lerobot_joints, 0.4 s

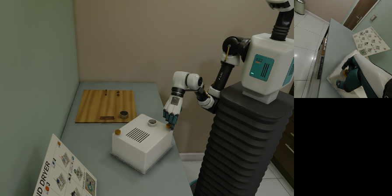R joints 9 2 128 19 -102 -18, 418 -183 136, 0 0 -100, 88 47 0, 23, tips 15 20 125, 15 73 125, 7 43 72, -10 40 62, -22 40 56. Torso joints 433. Base. Camera 1142 363 761, -61 -63 -48, -74 66 8
{"j1.pos": 8.6, "j2.pos": 1.7, "j3.pos": 128.4, "j4.pos": 18.7, "j5.pos": -102.2, "j6.pos": -18.3, "grip.pos": 24, "thumb_x.pos": 14.9, "thumb_y.pos": 20.0, "thumb_z.pos": 124.7, "index_x.pos": 15.4, "index_y.pos": 73.4, "index_z.pos": 125.3, "middle_x.pos": 6.5, "middle_y.pos": 43.1, "middle_z.pos": 71.9, "ring_x.pos": -10.2, "ring_y.pos": 40.5, "ring_z.pos": 61.8, "little_x.pos": -21.9, "little_y.pos": 40.1, "little_z.pos": 56.0, "t1.pos": 433.4, "forward.pos": 0.0, "left.pos": 0.0, "turn_left.pos": 0.0}

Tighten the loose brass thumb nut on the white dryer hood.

{"j1.pos": 9.3, "j2.pos": 6.2, "j3.pos": 126.7, "j4.pos": 22.7, "j5.pos": -100.5, "j6.pos": -16.0, "grip.pos": 24, "thumb_x.pos": 15.0, "thumb_y.pos": 20.1, "thumb_z.pos": 124.7, "index_x.pos": 15.4, "index_y.pos": 73.2, "index_z.pos": 125.3, "middle_x.pos": 6.5, "middle_y.pos": 43.1, "middle_z.pos": 73.9, "ring_x.pos": -10.2, "ring_y.pos": 40.4, "ring_z.pos": 65.1, "little_x.pos": -20.9, "little_y.pos": 39.6, "little_z.pos": 59.2, "t1.pos": 433.4, "forward.pos": 0.0, "left.pos": 0.0, "turn_left.pos": 0.0}
